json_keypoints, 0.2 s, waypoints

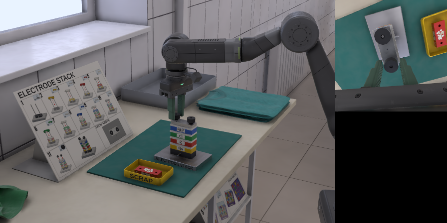R 649 -94 160, 0 0 -100, 54 84 0, 33. Camera 446 1399 739, 14 -92 -35, -99 -15 0
{"arm": {"points": [649.2, -93.5, 280.2, 634.7, -116.0, 160.2, 663.5, -71.2, 160.2]}}

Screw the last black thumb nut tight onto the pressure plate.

{"arm": {"points": [649.0, -93.8, 280.4, 637.0, -112.7, 160.4, 661.4, -74.9, 160.4]}}
